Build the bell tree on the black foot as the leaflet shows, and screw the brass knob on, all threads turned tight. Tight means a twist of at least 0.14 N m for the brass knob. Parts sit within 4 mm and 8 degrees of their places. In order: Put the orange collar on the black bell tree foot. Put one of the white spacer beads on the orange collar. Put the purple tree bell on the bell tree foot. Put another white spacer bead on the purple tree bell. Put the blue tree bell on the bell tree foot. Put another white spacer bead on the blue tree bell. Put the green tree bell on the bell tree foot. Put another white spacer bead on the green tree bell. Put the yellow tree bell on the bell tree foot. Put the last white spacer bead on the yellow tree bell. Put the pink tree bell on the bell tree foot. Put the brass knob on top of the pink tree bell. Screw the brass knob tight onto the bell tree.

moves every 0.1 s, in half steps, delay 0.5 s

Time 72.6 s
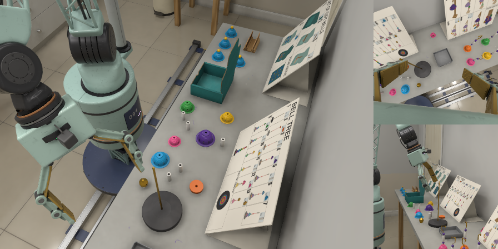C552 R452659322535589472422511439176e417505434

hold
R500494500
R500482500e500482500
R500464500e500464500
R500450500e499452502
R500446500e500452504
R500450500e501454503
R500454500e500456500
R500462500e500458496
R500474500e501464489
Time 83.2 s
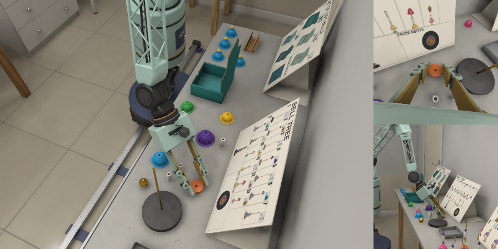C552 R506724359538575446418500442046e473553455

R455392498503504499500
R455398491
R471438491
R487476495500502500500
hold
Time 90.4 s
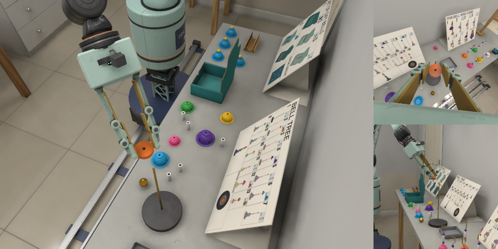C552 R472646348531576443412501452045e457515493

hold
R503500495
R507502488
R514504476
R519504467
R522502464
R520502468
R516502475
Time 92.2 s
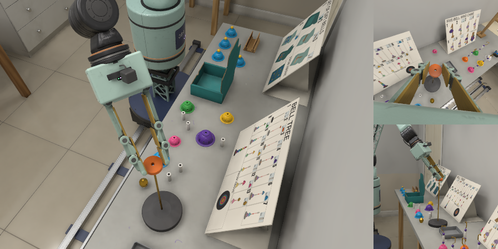C552 R478647338531576442412500453045e460520485

hold
hold
hold
R500512500
R500526500
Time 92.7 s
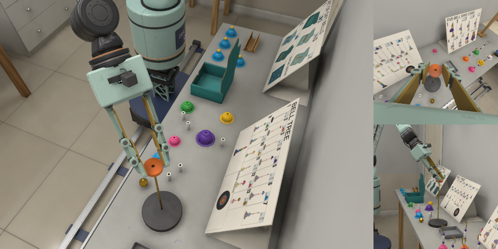C552 R477650338531576443412500453045e460521484

R501552498
R500574500
R500596500
R500606500
R499608502
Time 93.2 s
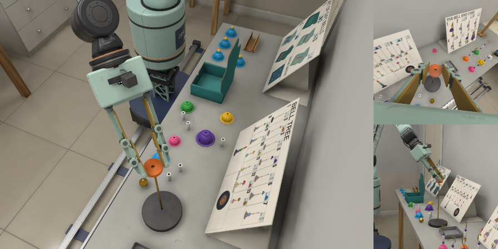C552 R477651338531576443412500453044e460522483

R500610500
R500610500
R499608502
R499608502
R500604500
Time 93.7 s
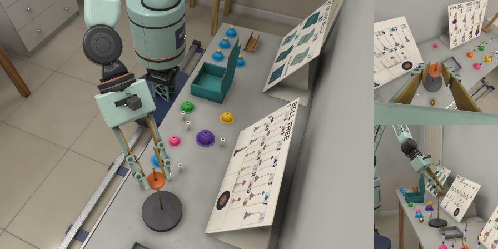C552 R478673338531576442412501453044e459532473

R500590500
R500574500
R499552502
R500538500
R501522503
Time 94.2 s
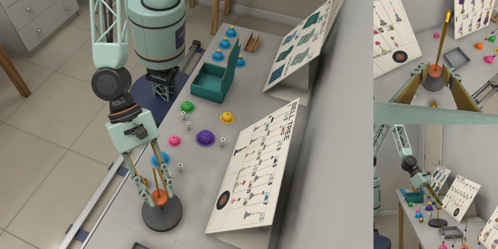C552 R477701338531576443412501453044e458547459

R500512500
hold
R500500500
hold
hold
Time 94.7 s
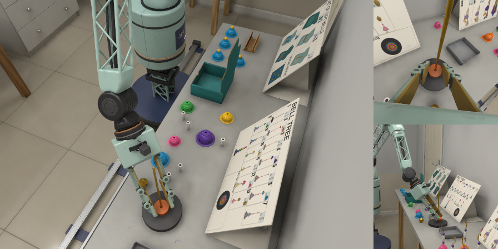C552 R477716338531576442412501453044e457556453

R500500500500500500518
hold
hold
hold
R499500502
R494496510
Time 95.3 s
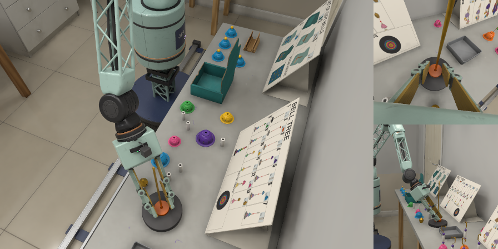C552 R477717338531576442412500453044e457556453

R488490525
R480480548500498500500
R478472572
R485466592502498501500
R499464605502496501500
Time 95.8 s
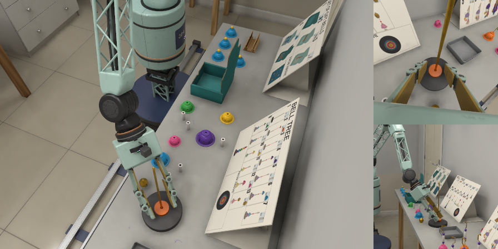C552 R477717338531576442412500453063e457556453

R513464608504494500500
R525466608504492500500
R536470607506492501500
R542474606506492501500
R546478606507492499500
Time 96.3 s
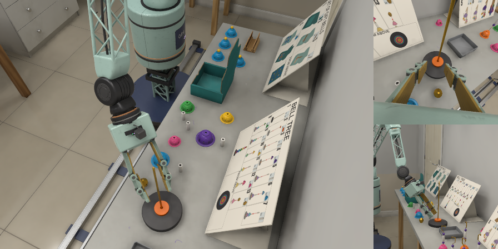C552 R473711354531575442412499452063e454543463

R548484607505490498500
R547494609505490498500
R547506609505490498500
R547518604504492500500
R544528598504492500500
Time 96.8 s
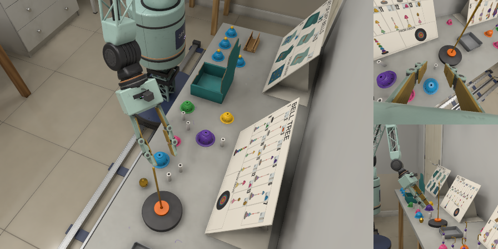C552 R480702381532576444414498449063e458528476

R536534584505492498500
R528532568505492498500
R524530548
R516522532
R510514519
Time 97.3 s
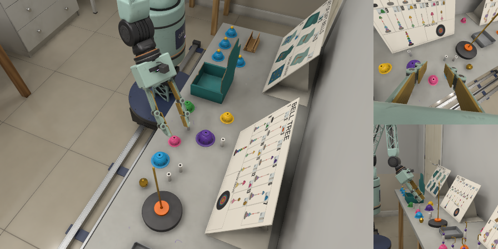C552 R491702408534577447417498444063e464523482

R507508513503498499500
R504506509
R502504505
hold
hold
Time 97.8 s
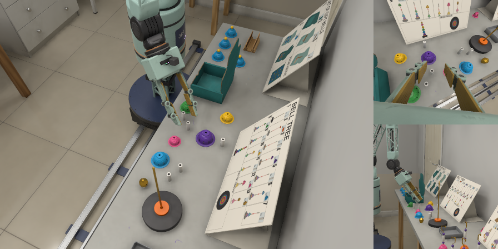C552 R497709421536578449419499441063e467526478

hold
R505510496500498500467
R507520492
R510536490
R509542491
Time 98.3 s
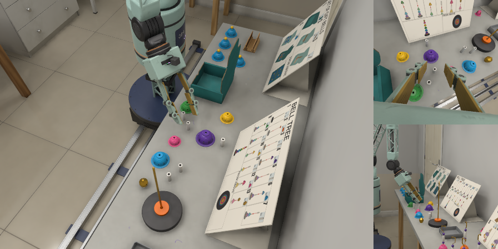C552 R498710423537579450420500441063e467526478

R506540494
R502528497
R500514500
R500508500
R500504500
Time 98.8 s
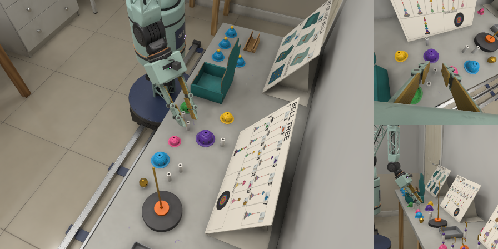C552 R500716421537579451420500440030e468532472

hold
hold
hold
R500500500500500500471
hold
